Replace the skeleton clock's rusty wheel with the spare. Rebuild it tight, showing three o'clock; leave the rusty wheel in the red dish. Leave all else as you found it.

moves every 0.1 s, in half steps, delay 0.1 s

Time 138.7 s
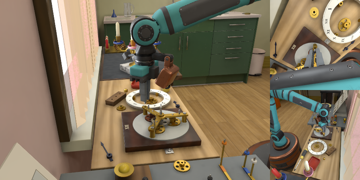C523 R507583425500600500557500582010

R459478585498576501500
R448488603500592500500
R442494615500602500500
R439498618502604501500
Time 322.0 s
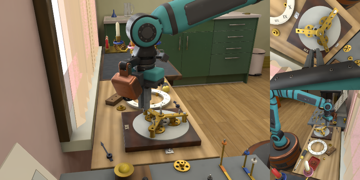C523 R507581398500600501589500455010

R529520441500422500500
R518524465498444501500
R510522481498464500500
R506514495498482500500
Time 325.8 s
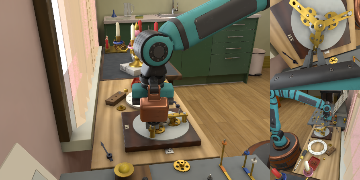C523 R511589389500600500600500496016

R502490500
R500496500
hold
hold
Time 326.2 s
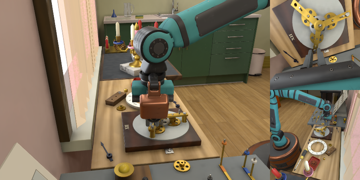C523 R511588389500600500600500496016

R502496502500500500484
R502498502
R502506502
R502514500500508500500
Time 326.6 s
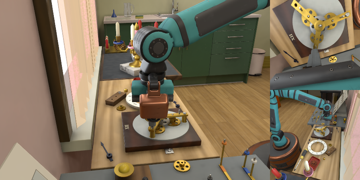C523 R511589389500600500600500496000

R502512500500546500500
R502510500500590500500
R502510500500622500500
R502510499500632500500
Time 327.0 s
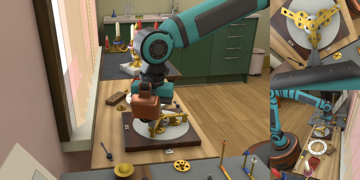C523 R511589390500600500589500454000

R503510501500634500500
R501510502500636500500
R500510500502636501500
R500510500502636501500
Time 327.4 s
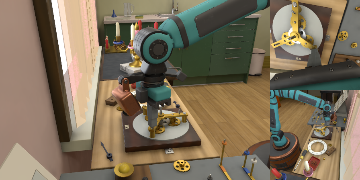C523 R511589390501600500536500407000

R500510500501634502500
R500510500500634502500
R500510500500634502500
R500510500500634500500
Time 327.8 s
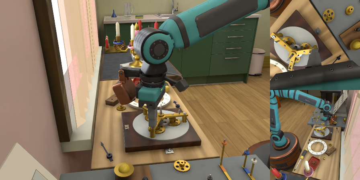C523 R511589389500600500455500410000

R500510500500634500500
R499510501501634501500
R499510502502634501500
R499510502502636501500
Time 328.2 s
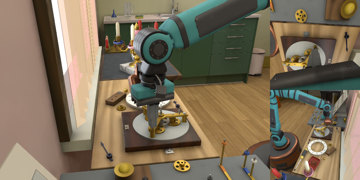C523 R511589389500600500402500482000

R500510502500636500500
R500510502500634502500
R501510504500634502500
R502510504501626502500
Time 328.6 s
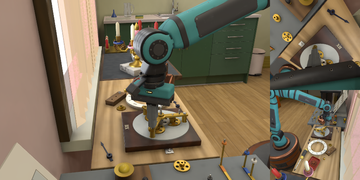C523 R511589389500600500415500552000

R501510504500588500500
R502510504500544500500
hold
hold
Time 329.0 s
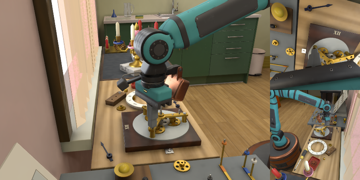C523 R511589389500600500450500586000

hold
R502500504
R502492504501494498500
R502490504501456498500
R502490501500412500500
R503492499499380502500
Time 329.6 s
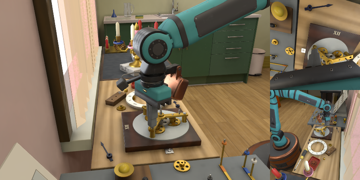C523 R511589390501600500438501578000

R503496500500370503500
R503496500501368502500
R503498501500368500500
R502498502500368500500
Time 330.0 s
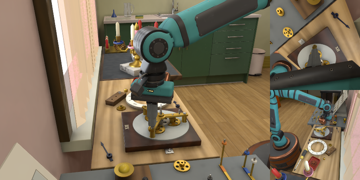C523 R511588389500600500400500510000

R502498502500368500500
R502496502500368500500
R502496501500368500500
R502498501500368500500
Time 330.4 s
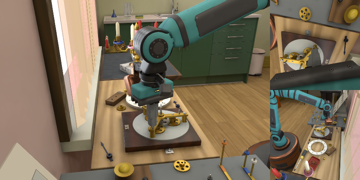C523 R511588389500600500419501442000

R503498500499368501500
R503496501498368501500
R503496501498368501500
R502496502500368500500
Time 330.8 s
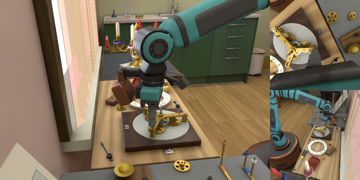C523 R511588389500600500498500400000

R502498502500368500500
R502498501500368500500
R502498501500368500500
R502498501500368500500
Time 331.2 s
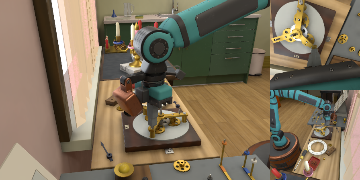C523 R511588389500600500564500423000

R501498502499368498500
R501498502499368498500
R502498501500368500500
R502496502500368500500
